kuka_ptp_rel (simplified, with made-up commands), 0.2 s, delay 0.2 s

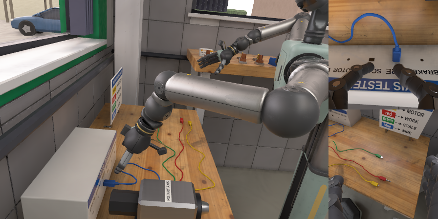R joints 23 123 -26 144 -10 9 -172, 455 -242 320, 60 55 -58, 73 -68 11, 126, tips 0 -75 145, 23 74 147, 0 74 147, -23 74 147. L joints 79 79 -82 102 -64 -16 32, 569 495 112, 44 8 -90, -22 98 -3, 30, tips 0 25 145, 23 -96 135, 0 -22 146, -23 -98 133. Torso joints 788. Base. Camera 261 1050 555, 29 -88 -37, -93 -34 9

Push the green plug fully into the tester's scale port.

R: PTP_REL {A1 0.19, A2 0.09, A3 -0.18, A4 0.10, A5 0.06, A6 0.01, A7 -0.01}
L: PTP_REL {A1 -0.43, A2 -2.05, A3 0.85, A4 2.71, A5 0.14, A6 1.00, A7 -3.46}
L: GRIP(29.5)
L: SET_index({index_x 0.0, index_y -1.5, index_z -1.3})
